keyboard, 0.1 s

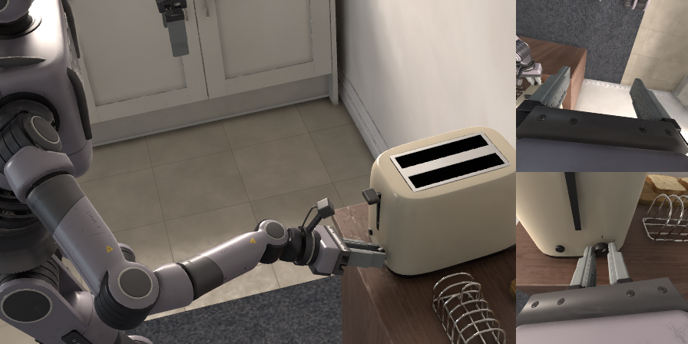R 113 1145 1087, 90 41 15, 27 -24 -93, 22. L -217 798 1328, 0 100 0, -24 0 97, 94. Camera 1185, -6 65 76, 100 9 0

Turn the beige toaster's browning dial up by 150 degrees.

R> i4 j1 x8
